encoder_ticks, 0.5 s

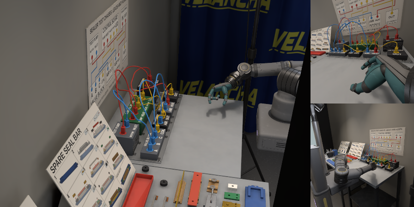R joints 123 93 78 132 -45 41 0, 358 -56 76, 0 81 -58, 100 1 0, 33, tips 13 8 104, 13 70 105, 5 37 63. Torso joints 575. Base. Camera 313 1800 969, 16 -88 -44, -98 -19 3
3453,3104,2939,3554,1535,2520,2046,33,13,8,104,13,70,105,5,37,63,575,0,0,2048

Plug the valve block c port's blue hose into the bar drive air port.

3463,3109,2927,3557,1535,2522,2039,33,13,8,104,13,70,105,5,37,63,575,0,0,2048
